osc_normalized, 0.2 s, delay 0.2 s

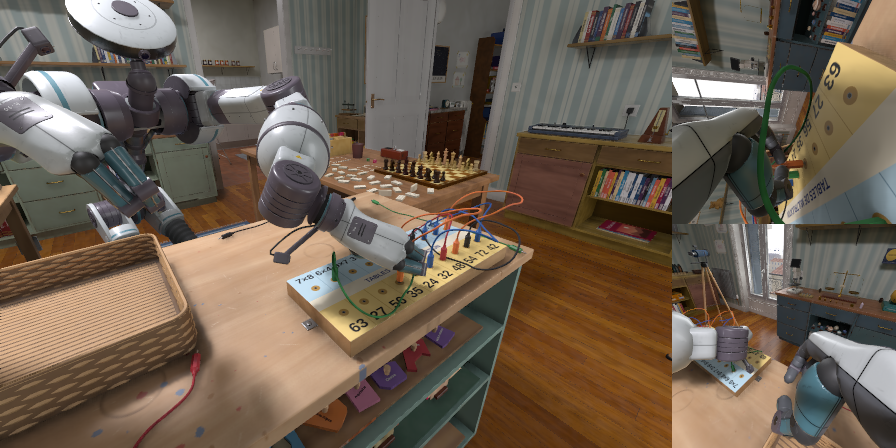R 766 -307 231, 0 47 -88, 100 -1 -1, 11, tips 24 36 133, 26 80 135, 9 54 93. L 1016 -1 70, 16 75 -64, -99 14 -8, 0, tips 24 -46 133, 27 -68 135, 9 -54 88. Camera 1193 -467 372, -53 74 -41, 82 58 -2

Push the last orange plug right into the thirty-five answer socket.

[0.000, 0.000, 0.000, 0.000, 0.000, 0.000, 0.81, 0.000, 0.000, 0.000, 0.000, 0.000, 0.000, 0.000, 0.000, 0.000, -0.001, 0.005, -0.039, 0.000, 0.000, 0.000, 1.00, 0.001, -0.006, 0.001, 0.000, 0.000, 0.000, 0.000, 0.000, -0.016]
